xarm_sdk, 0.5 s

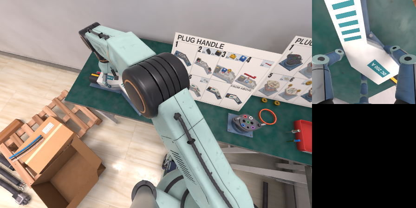R 270 594 67, 0 0 -100, -44 90 0, 91, tips 0 -53 147, 52 29 146, -41 24 146. Base. Camera 28 235 642, 32 16 -93, 45 -90 0
arm.set_servo_cartesian([269.9, 594.5, 66.9, -179.8, 0.2, -154.1])
arm.set_gripper_position(545)
arm.move_thumb(0.0, -53.0, 147.0)
arm.move_index(52.3, 29.3, 146.1)
arm.move_middle(-41.1, 24.1, 146.5)
base.move(0.0, 0.0, 0.0)

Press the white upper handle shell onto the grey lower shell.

arm.set_servo_cartesian([268.8, 593.6, 61.6, -179.8, -0.2, -154.0])
arm.set_gripper_position(453)
arm.move_thumb(2.0, -43.7, 146.9)
arm.move_index(16.4, 12.2, 140.1)
arm.move_middle(-17.4, 23.5, 142.4)
